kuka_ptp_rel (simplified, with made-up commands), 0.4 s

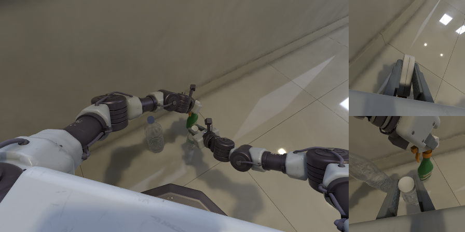R joints 50 25 -112 85 19 -25 -113, 531 22 263, 60 57 -56, 69 -72 0, 32. L joints 52 14 -83 56 -18 -26 -104, 678 30 257, 60 -27 -75, -41 -91 0, 24. Torso joints 291. Camera 123 16 988, 53 13 -84, 23 -97 0

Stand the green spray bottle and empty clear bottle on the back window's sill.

R: PTP_REL {A1 10.24, A2 7.34, A3 0.94, A4 12.73, A5 -8.64, A6 -3.41, A7 5.39}
R: GRIP(30.0)
L: PTP_REL {A1 5.14, A2 8.01, A3 5.77, A4 18.61, A5 -14.12, A6 -8.30, A7 8.34}
L: GRIP(17.8)
SET_torso({t1 -1.6})
